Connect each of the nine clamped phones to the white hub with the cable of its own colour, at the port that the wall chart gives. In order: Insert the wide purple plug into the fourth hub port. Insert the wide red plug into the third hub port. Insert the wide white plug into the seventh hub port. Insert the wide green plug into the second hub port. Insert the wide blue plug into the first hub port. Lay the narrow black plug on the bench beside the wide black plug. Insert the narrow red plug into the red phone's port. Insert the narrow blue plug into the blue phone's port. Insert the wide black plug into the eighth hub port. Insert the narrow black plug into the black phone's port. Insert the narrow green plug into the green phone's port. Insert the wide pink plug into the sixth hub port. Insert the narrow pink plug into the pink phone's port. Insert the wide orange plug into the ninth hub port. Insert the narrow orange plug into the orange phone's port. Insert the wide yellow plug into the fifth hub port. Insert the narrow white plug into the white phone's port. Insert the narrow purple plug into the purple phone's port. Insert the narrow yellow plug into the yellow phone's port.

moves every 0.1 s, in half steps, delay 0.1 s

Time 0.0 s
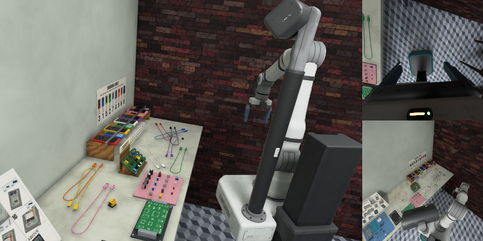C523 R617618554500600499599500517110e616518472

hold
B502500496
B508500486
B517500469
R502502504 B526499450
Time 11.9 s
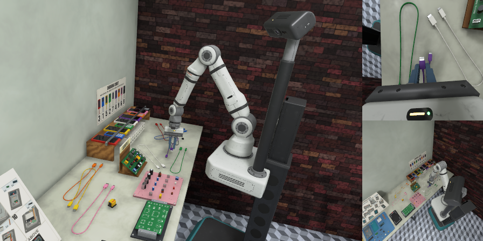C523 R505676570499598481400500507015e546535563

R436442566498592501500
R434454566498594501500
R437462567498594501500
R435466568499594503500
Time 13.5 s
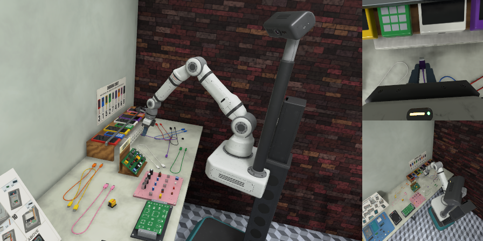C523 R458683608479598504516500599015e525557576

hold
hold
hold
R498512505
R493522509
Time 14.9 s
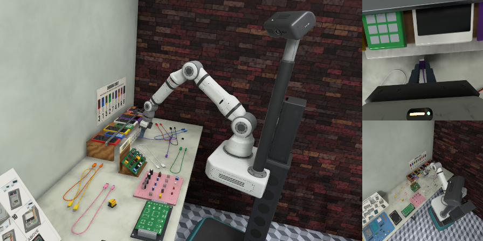C523 R454688610478598503517500599015e522562578

R490498502
R487500501
R487500501
R488500503503500501500
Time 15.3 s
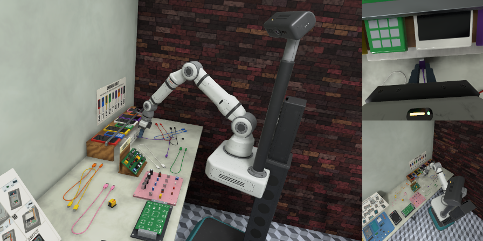C523 R452687610478597503516500599015e522563578

R488500503
R486500502501500502500
hold
hold
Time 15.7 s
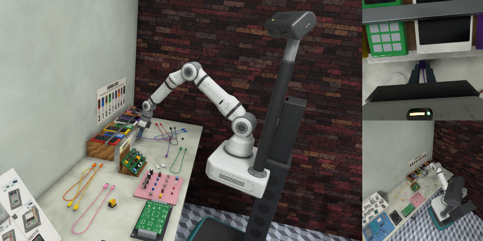C523 R451687611478598504516500599015e521564578

hold
R484500502
R479500502
R476500504
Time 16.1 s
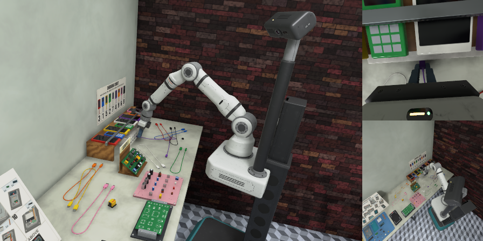C523 R451687611479598504516500599015e521564578

R479500502
R479502502
hold
hold
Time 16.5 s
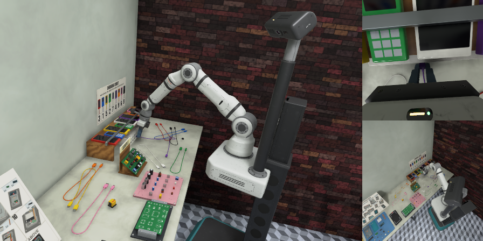C523 R450687611480598504516500599015e520565578

R481502501504500520500
R482502503504500531500
R484502502504500526500
R484500502502500510500
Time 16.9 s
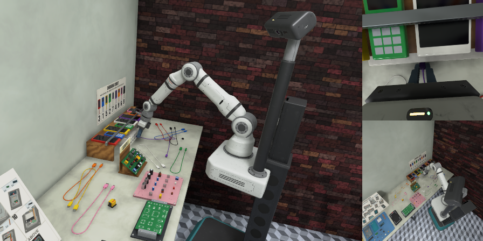C523 R450688611469595504516501599015e522563578

R484498502501500493500
R484498502498498479500
R484498502495500472500
R484500502496500474500
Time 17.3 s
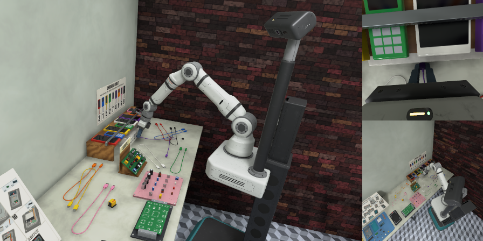C523 R450687611479598504516500599015e520566578

R484502502498500486500
hold
R486506502502500516500
R486506502505500528500
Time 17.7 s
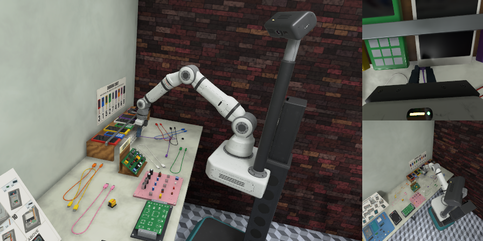C523 R450687611490599502516500599015e519568578

R486504502506500524500
hold
hold
hold
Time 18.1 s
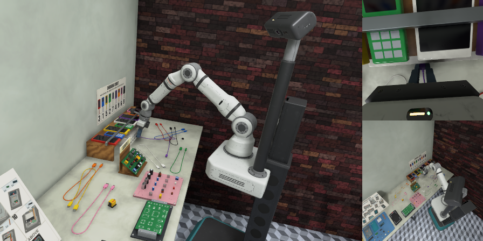C523 R450687611480598504517500599015e520565578

R494500502
R502500499
R504500500
hold
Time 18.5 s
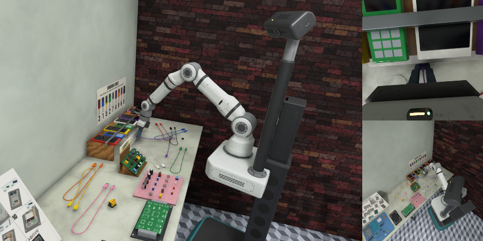C523 R450687611478597504516499599015e521564578

hold
R500498500500500500500
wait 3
R502498499500500500513
hold
hold
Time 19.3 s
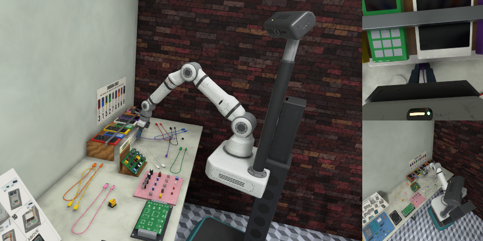C523 R450687611478597504516499599017e521564578

R500500500
hold
hold
hold
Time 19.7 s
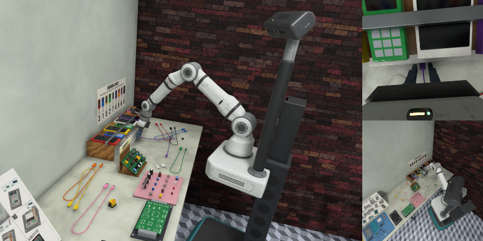C523 R450687611478597504516499599028e521564578

R508478499
R519456499498500501500
R531426496
R542410498
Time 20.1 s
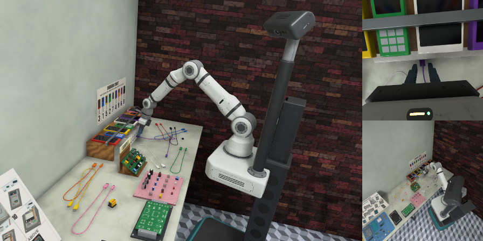C523 R453680610477597503516500599028e525558577

R549396514500506500500
R555398538499516498500
R546426580499530498500
R532462614499542498500
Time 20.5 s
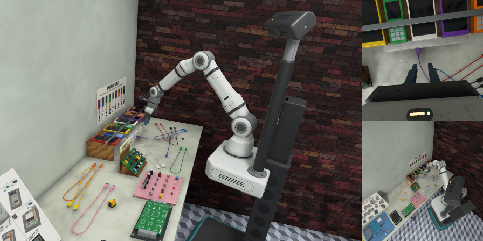C523 R463660617478597506526500596028e537545576

R520490637499548498500
R518498642499550498500
R517498640499550498500
R517500640499550498500
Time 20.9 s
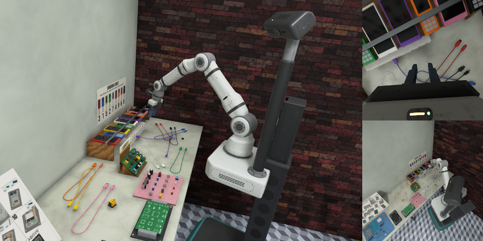C523 R467659645482598512557501582028e538552588

R517502640499548498500
R518506638499548498500
R517524629500546500500
R515548615500542500500
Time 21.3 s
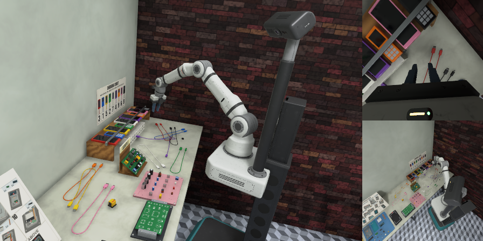C523 R471661672488598516581501559028e536566601

R509574579502528499500
R504584542502514499500
R500574511
R499552503
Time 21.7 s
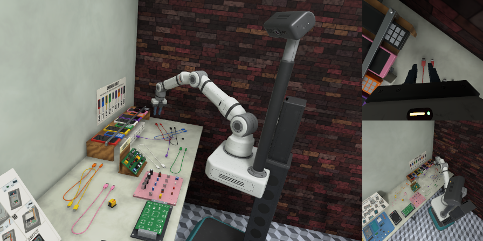C523 R472676683491598517588500547028e534582609

R500528500
hold
hold
hold
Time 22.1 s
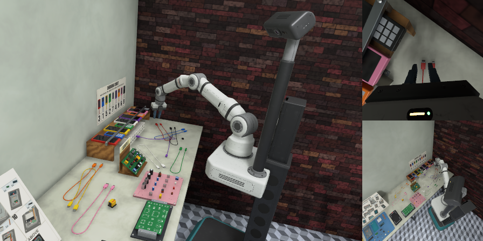C523 R472679683490598518588500548028e533583609

hold
R503516492500508500500
R505532487500516500500
R507546486500518500500
R507548491500514500500
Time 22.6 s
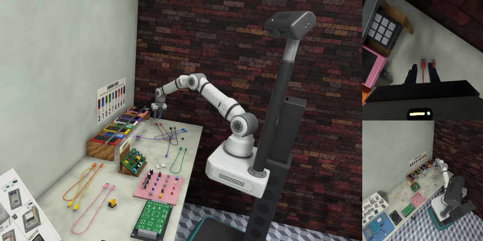C523 R473684682492598518591500541028e532584609

R506542493500508500500
R503532497
R500518500
R500512500
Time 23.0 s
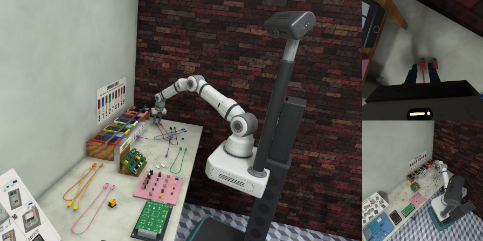C523 R474691681493598519593500537028e532588610

R500508500
R500508500
R500506500
R500506500
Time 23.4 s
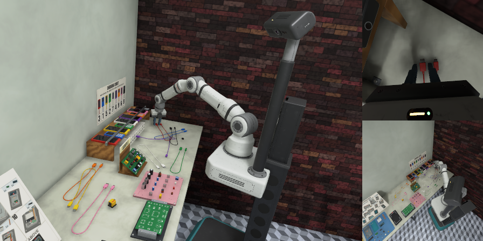C523 R474693681493598519593500537028e531589610

hold
hold
R500506500500500500472
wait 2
R497506499498500501500
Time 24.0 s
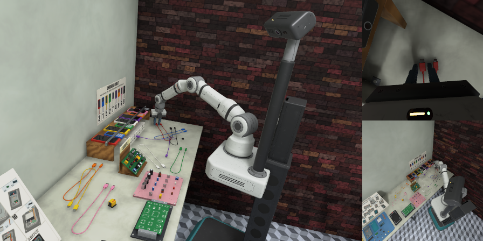C523 R474693681493598519593500537016e531589610

hold
hold
hold
hold
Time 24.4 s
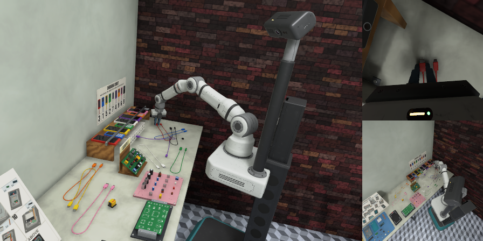C523 R474693681493598518593500537015e531589610

R500484500
R500458500
R500422500
R499398498
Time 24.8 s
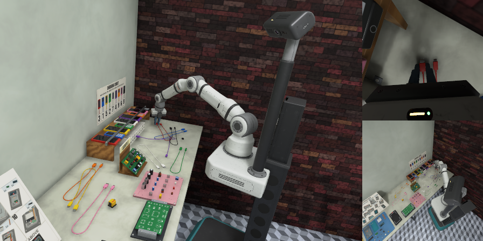C523 R474688681493598518593500537015e532584609

R499380492500496500500
R499376477499492498500
R498388442500480500500
R496414406500466500500
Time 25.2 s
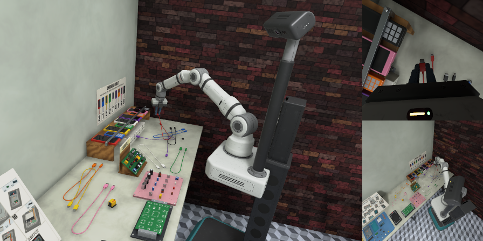C523 R473665678492598518592500540015e536568603

R495450379502456499500
R492478367500452500500
R492496360500450500500
R492498360500448500500
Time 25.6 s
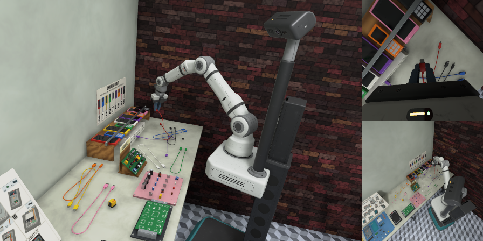C523 R472656654486598516575500566015e540551588

R493498358500448500500
R493500360500450500500
R493504360498450501500
R492512362498450501500
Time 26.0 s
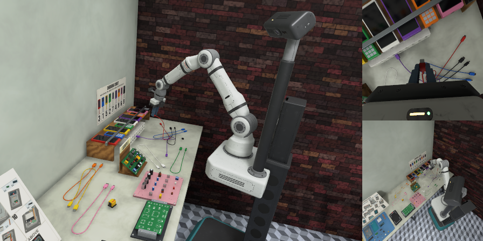C523 R470656626481598511548499588015e542541575

R484536374498454501500
R473564394500460500500
R462596434500474500500
R454612474
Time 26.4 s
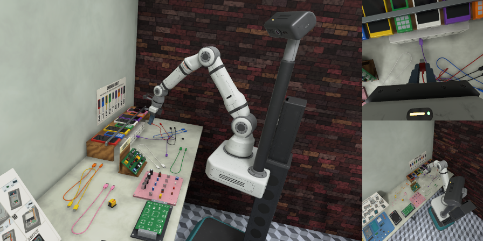C523 R466664602479598505519500598015e536544569

R451608501498498501500
R449590508
R456560508
R466538506
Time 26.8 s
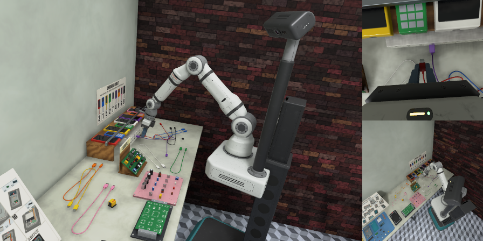C523 R457684601479598503517500599015e523558573

R480516504
hold
hold
hold
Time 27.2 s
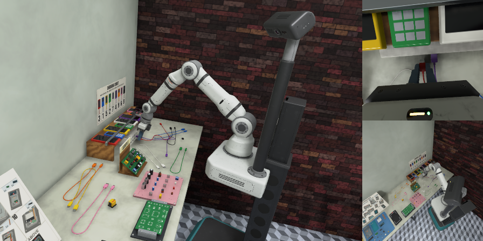C523 R453688602478598503517500599015e521561574

hold
R496502502
R493502503501498502500
R488502503
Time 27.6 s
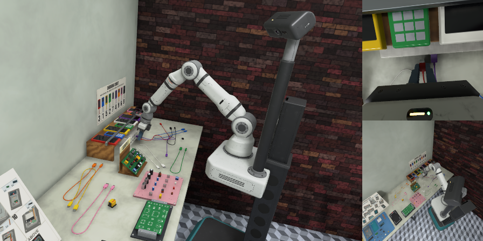C523 R452688602478597504516500599015e521561574

R488502503
R487500501
R488500503
R487500501
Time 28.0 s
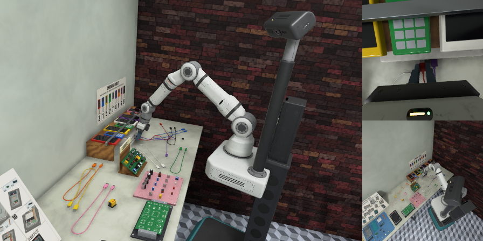C523 R450688603478597504516500599015e520563574

R486500502
R482500503
R478500505
R476500504
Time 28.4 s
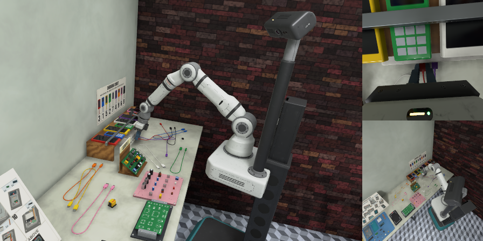C523 R448688603479598503516500599015e519564574

R474502504
hold
hold
R492502501
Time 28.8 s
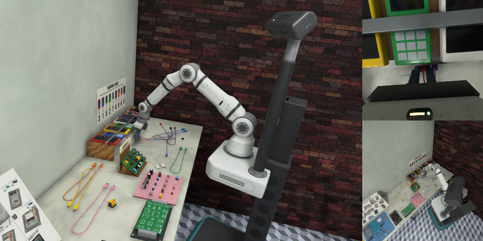C523 R448688603480598503516500599015e518565574

R502502499
R504502500
hold
hold
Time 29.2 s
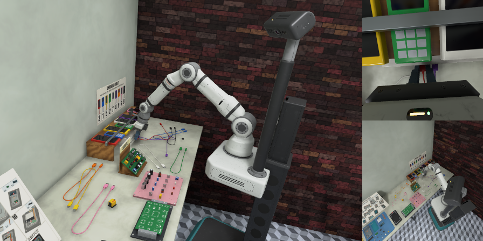C523 R448688603477597504516500599015e519564574

R504500500499500498513
hold
hold
hold
hold
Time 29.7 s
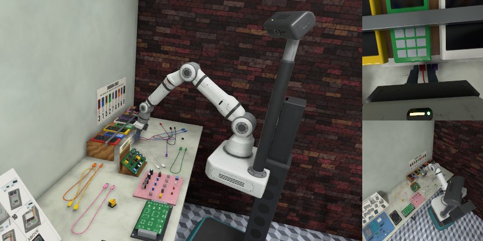C523 R448688603478597503516500599027e519564574

hold
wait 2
R506478500
R516454498
R529420497
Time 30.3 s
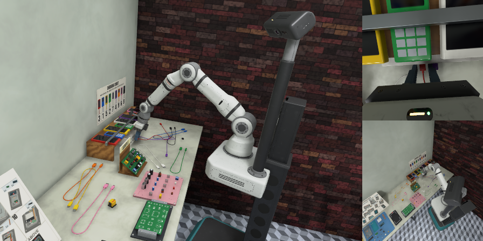C523 R449686603478597503516500599028e521561573

R542402491502498499500
R555394475502482499500
R566400455502462499500
R567426433501438497500
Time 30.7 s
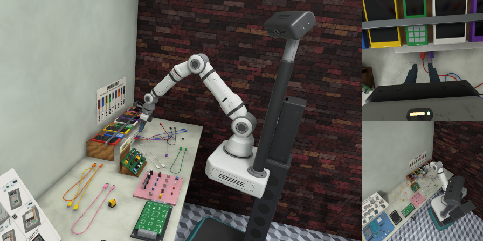C523 R458667600477597503508499600028e534544568

R560458416500418496500
R553486409500408496500
R550498408500404496500
R551506409500404496500
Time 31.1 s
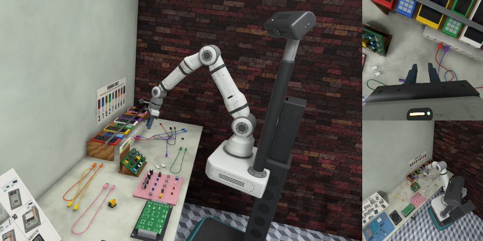C523 R469659584481598492455499589028e542536561

R549508410500404496500
R550514412501406497500
R551516414502406499500
R551520414502406499500
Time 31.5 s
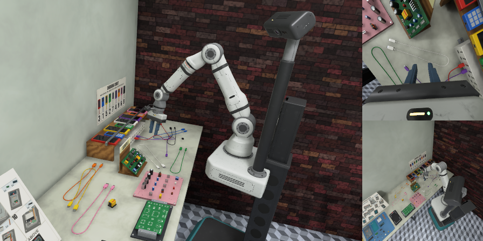C523 R479661566492598483410500543028e543534555

R551524414504406498500
R552530416504406498500
R550536418502408499500
R542548430502420499500
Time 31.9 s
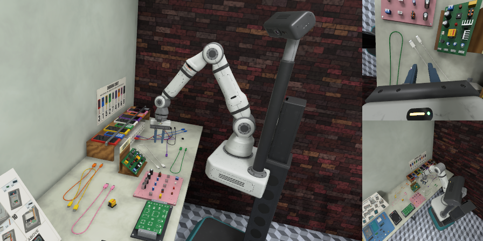C523 R490666549503599484402500479028e542534547

R533558443502434499500
R520556466500460500500
R511548485498482501500
R504528498
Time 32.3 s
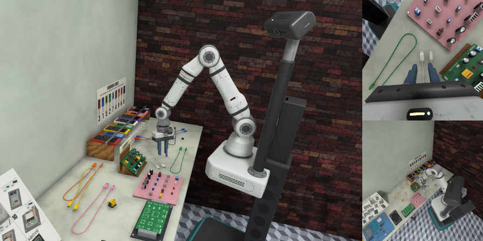C523 R495677539509599487418500443028e535539543

R500510500500500500500
hold
hold
hold
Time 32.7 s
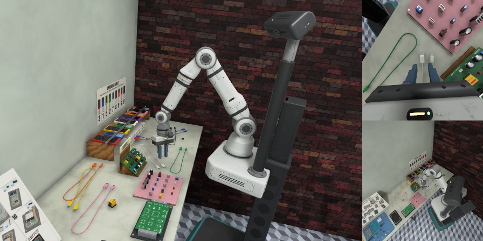C523 R496679539510599487419500442028e534540543

R499500498500516500500
R501500497500532500500
R503500497498552501500
R502498495498568501500
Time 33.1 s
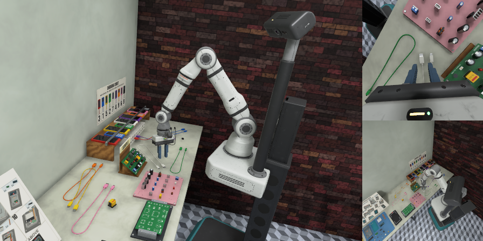C523 R496679538508599486411500454028e534539543

R500498496498582501500
R500498494500588500500
R498500496500592500500
R498500494500592500500
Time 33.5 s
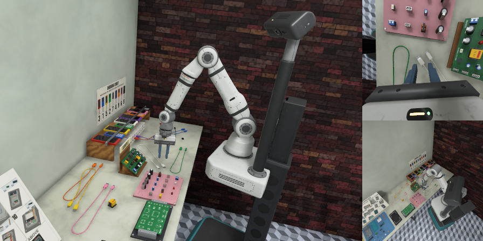C523 R496679537498599484400500509028e537537543

R492500497500588500500
R488498498503580497500
R487498499505570496500
R488498498507562495500
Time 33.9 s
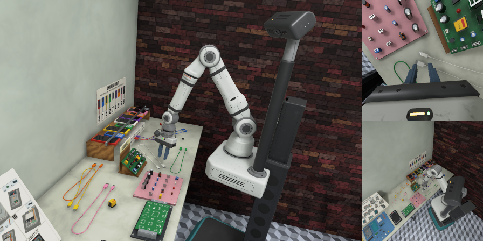C523 R494679537491599488423500563028e537537541

R490500498506560493500
R492500497503562492500
R495500498503570492500
R497500499502578495500
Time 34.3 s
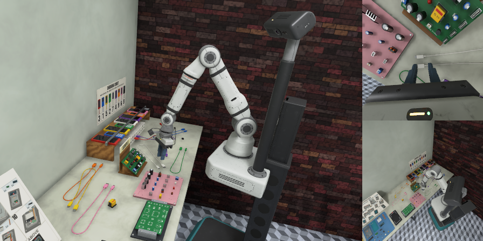C523 R492679536492600496456500590028e537537538

R501500497501584497500
R503500497499586498500
R505498496498586501500
R503498497499584503500
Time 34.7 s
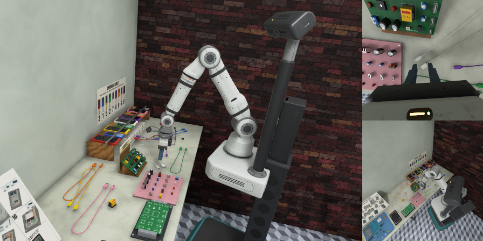C523 R492679536494600501511500599028e537537536

R505500496502580504500
R506500498502574506500
R512500497506560508500
R518498501508546510500
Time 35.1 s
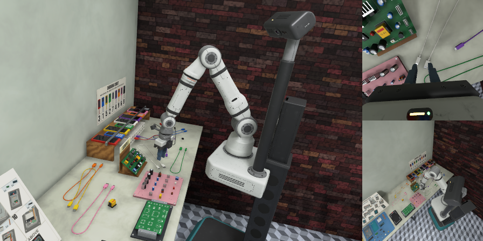C523 R493679535492599506560500580028e538537534

R520498502508534510500
R518498501506528508500
R518500501504522505500
R513500501503516503500
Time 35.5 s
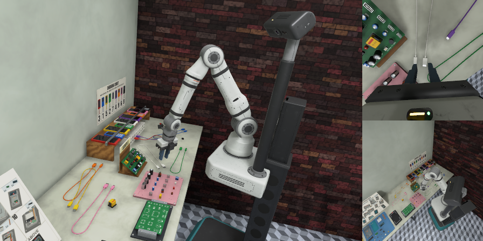C523 R497679536488598514577500564028e539535532

R507500501503508501500
hold
hold
R496500500499494498500
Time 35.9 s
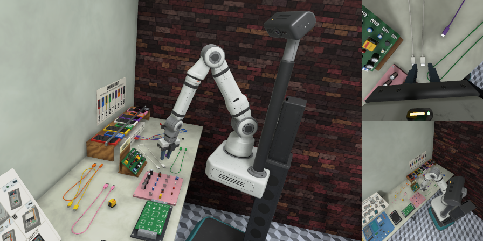C523 R498679536488598516580500560028e540535531

R490500498497488497500
R484500498496480495500
R482500499493476494500
R480500500492468492500
